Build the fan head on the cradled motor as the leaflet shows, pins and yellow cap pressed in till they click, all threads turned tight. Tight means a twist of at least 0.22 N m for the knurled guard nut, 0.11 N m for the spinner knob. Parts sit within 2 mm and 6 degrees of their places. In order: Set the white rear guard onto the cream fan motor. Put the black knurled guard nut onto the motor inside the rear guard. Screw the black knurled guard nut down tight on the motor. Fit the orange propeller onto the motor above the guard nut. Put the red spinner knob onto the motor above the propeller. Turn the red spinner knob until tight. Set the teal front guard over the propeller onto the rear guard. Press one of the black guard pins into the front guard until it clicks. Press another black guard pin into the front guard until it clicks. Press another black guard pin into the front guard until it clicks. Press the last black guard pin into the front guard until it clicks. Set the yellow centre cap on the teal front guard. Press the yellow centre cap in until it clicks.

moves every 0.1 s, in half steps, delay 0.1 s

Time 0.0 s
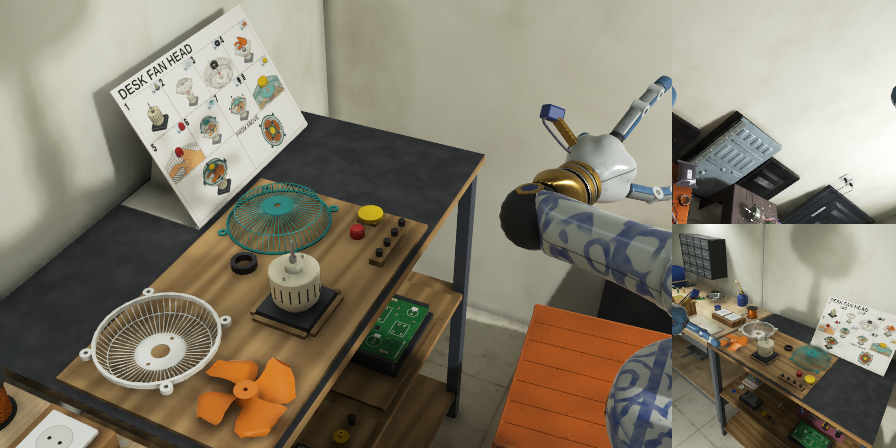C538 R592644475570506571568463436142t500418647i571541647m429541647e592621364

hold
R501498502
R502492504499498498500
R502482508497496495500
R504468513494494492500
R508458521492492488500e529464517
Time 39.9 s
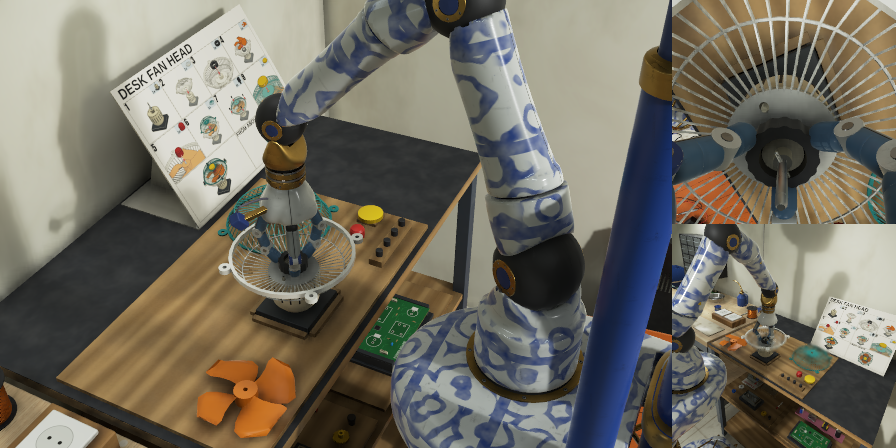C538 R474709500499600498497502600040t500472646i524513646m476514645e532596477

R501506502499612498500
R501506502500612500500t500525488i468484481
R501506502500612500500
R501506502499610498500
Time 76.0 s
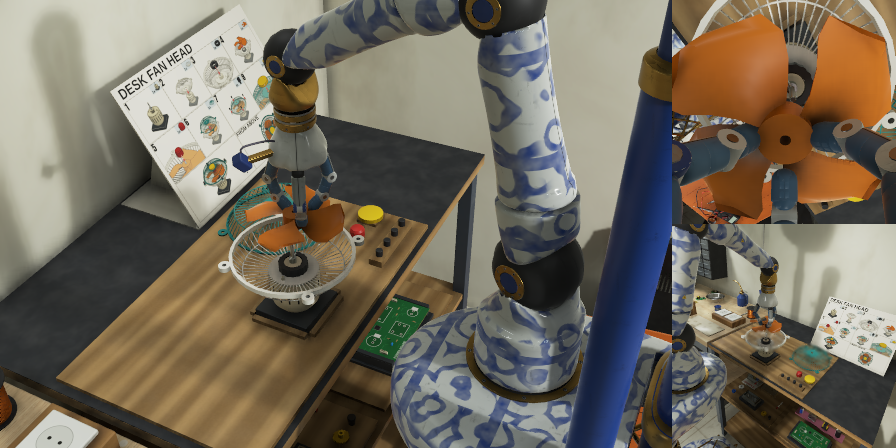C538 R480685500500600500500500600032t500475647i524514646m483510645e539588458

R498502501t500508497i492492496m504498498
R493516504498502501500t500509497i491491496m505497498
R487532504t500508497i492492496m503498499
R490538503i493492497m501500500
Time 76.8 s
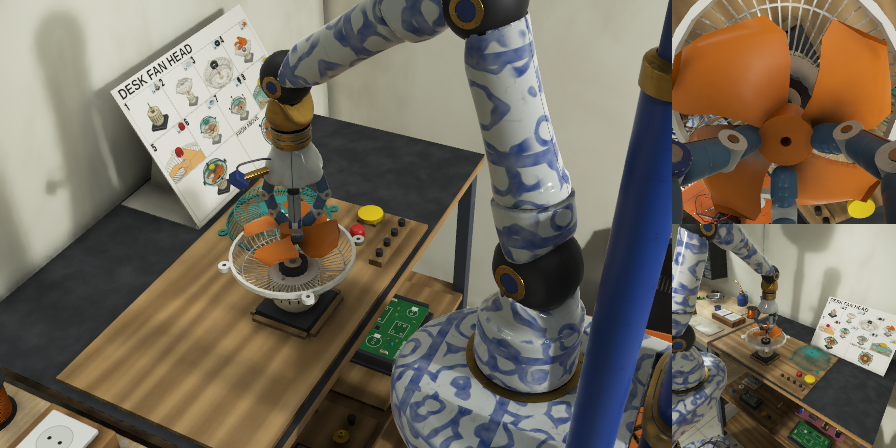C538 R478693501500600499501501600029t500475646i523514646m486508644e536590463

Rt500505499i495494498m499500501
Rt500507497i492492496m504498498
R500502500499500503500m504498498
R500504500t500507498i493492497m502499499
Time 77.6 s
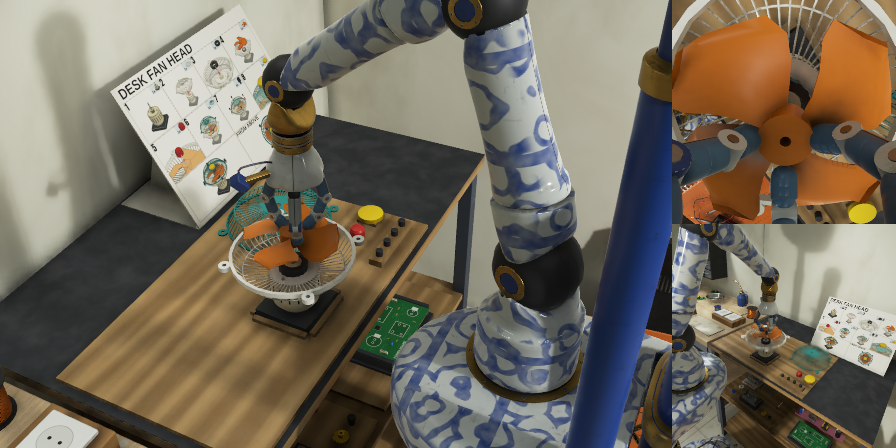C538 R477695501499600499501501600028t500475646i522514646m487508643e535590463

R500510500t500505499i497494498m497502501
R500512500t500504499i497495499m497502501
R502512499t500503499i498496499m496502501
R502510499m497502501
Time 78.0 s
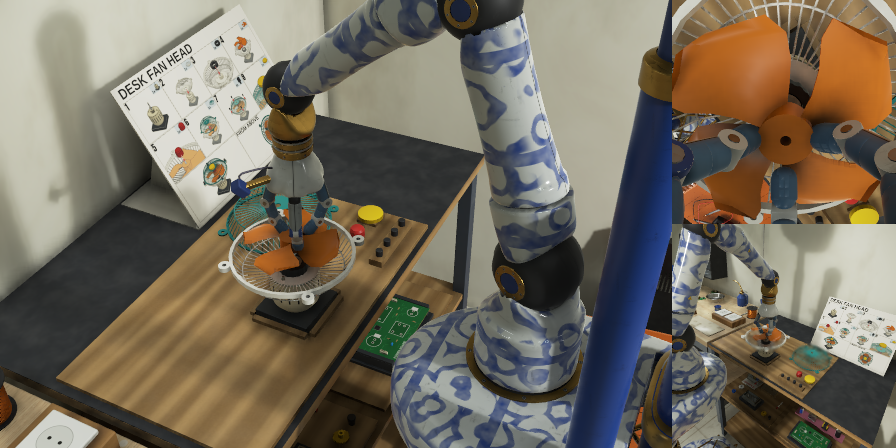C538 R477697501499600499501501600031t500475647i523514647m484509645e535590464

R500510500t500502499i498497499m497502501
R500510500
R500512500
R500512500t500502499i498497499
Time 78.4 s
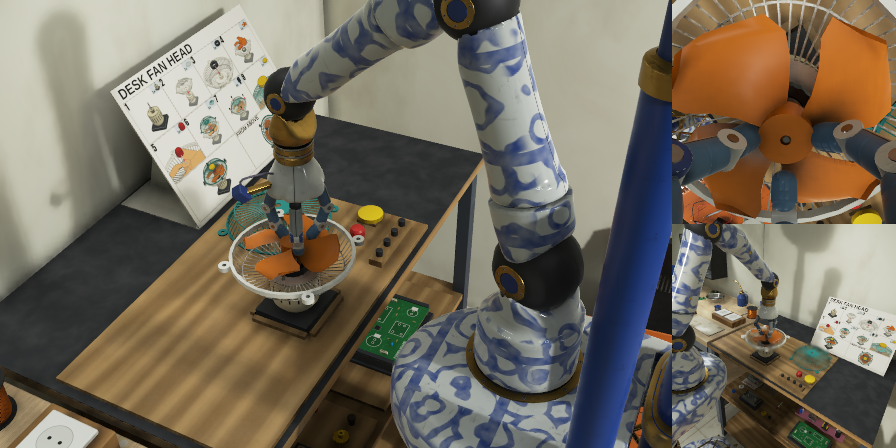C538 R478700501499600499501501600034t500475647i524514647m481511646e534591465

R500510500t500503499i497496499
R500510500i496496498m501499500e501504511
R500510500t500505498i494495497m503498499
R500510500
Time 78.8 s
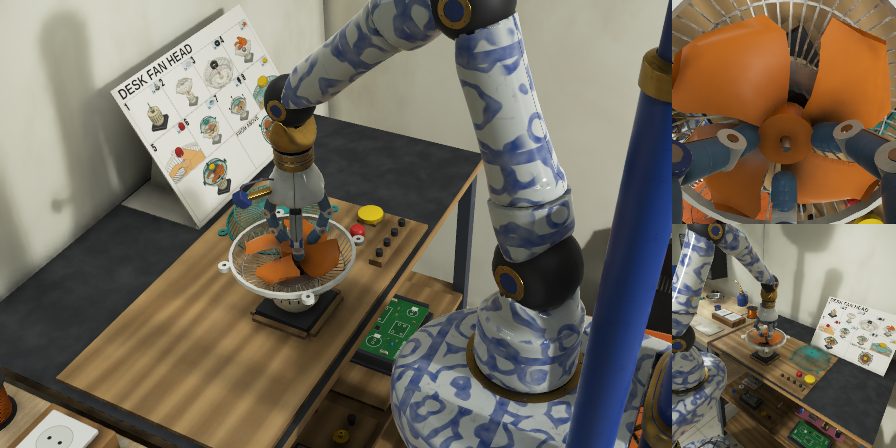C538 R477702501499600499501501600033t500475647i523514647m482511646e533592467

R502506499i496495498
R500498500t500505498i495494498m502499499
R500498500t500506499i494492498m503498499
hold
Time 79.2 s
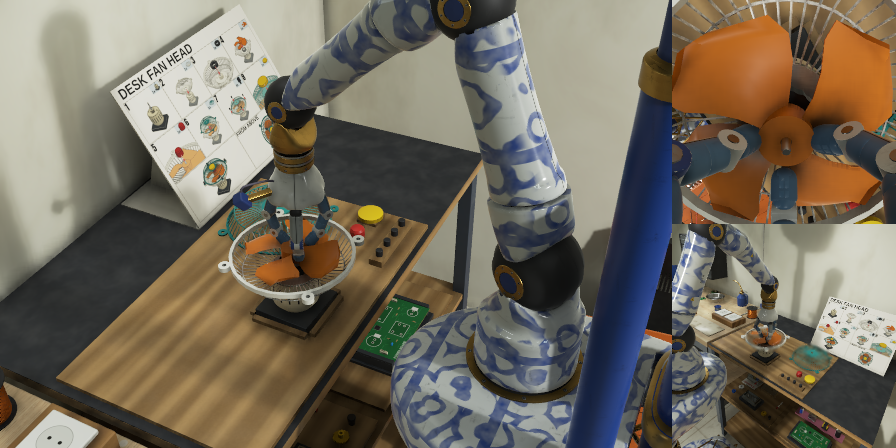C538 R477703501499600499501501600030t500475646i522515646m484509644e533592467

Rt500506498
hold
hold
R500500500500496500500t500505498i495493497m499501500
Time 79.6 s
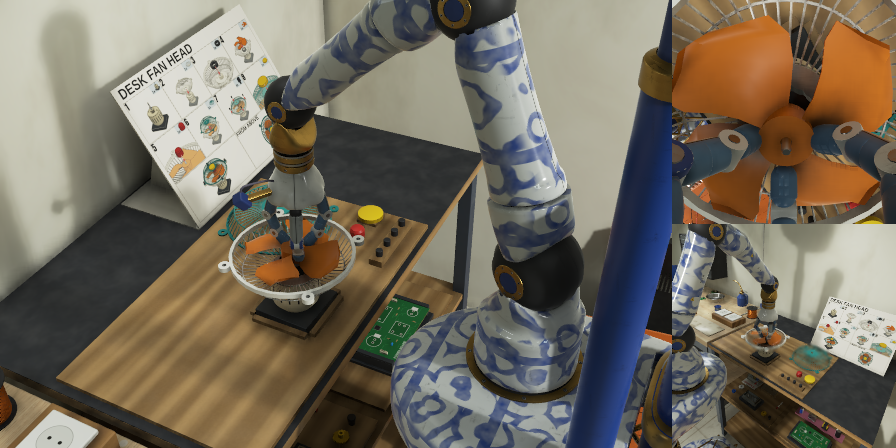C538 R477703501499600499501501600028t500476647i522515647m487508644e533592467

R501500502500494500500t500504499i497494498m497502501
R501500502500492500500t500503499i498494499m496502502
R500500500500492500500t500502499i499495499
Ri499496499m497502501
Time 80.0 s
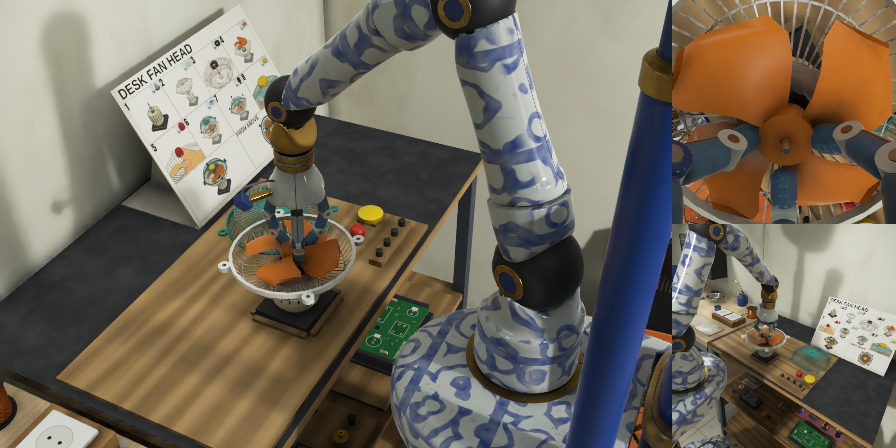C538 R477703501499600499496501600031t500475647i523514647m484509645e533592467

R500500500500498500500
Ri498497499m498501500
Rt500504499i495495498m501499499
Rm503498499
Rt500501500i498498500m501500500
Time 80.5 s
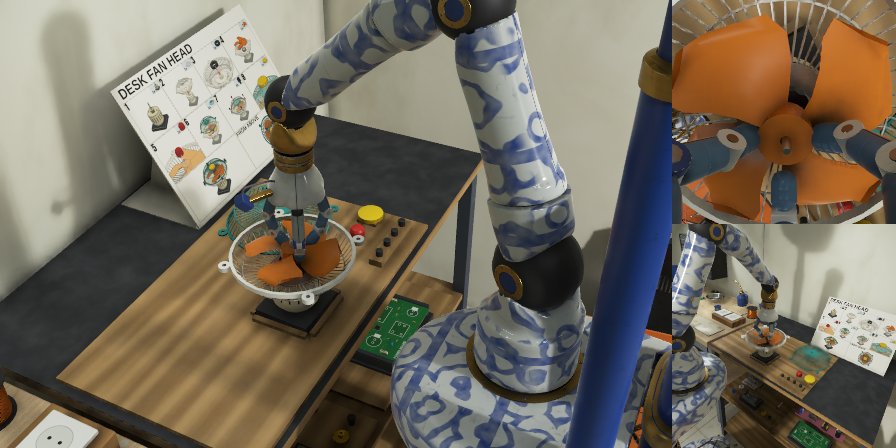C538 R477703501499600499495501600033t500475647i523514647m482511645e533592467

Rt500499500i501500500m499501501
Rt500498500i502501500m497502501
Rt500498500i502501500m496502501
Rt500497500i503501500m496502500
Rt500496500i504502500m496502500
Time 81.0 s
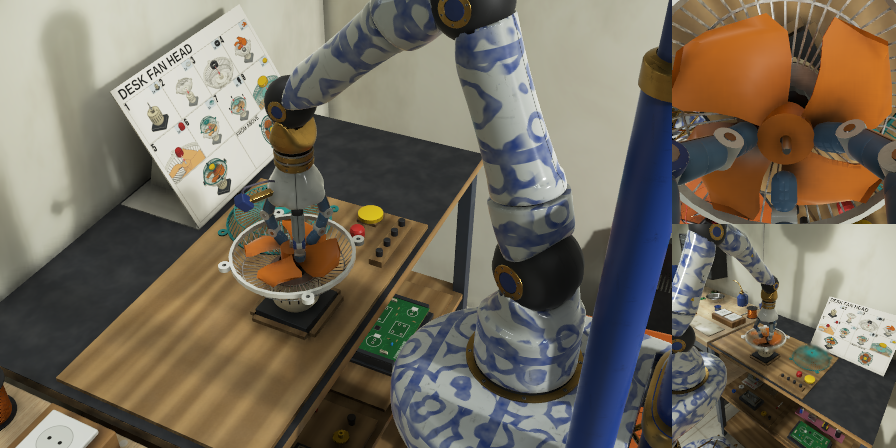C538 R477703501499600499495501600037t500472647i525515647m480511646e533592467

Ri504502500
hold
Ri501500500
hold
